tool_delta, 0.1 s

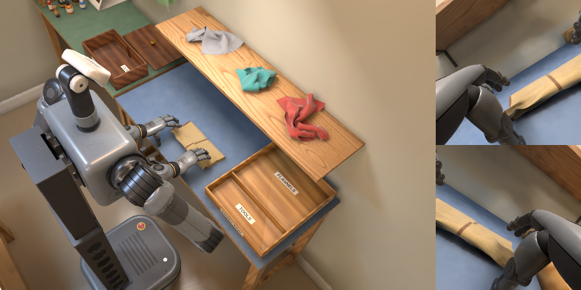R -31 1368 858, 36 85 37, 70 -51 50, 96, tips 16 -20 119, 29 104 124, 6 105 125, -18 105 121. L -149 1367 1001, 47 85 26, -64 52 -57, 96, tips 16 23 117, 29 -104 124, 6 -105 124, -18 -105 121. Base. Camera 2259, 4 82 57, 100 -5 0

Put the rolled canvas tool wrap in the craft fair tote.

R500500493506500500500t501507503i500500500m500500500r500500500 L500500492494499500500t501488504i500500500m500500500r500500500 B500500500
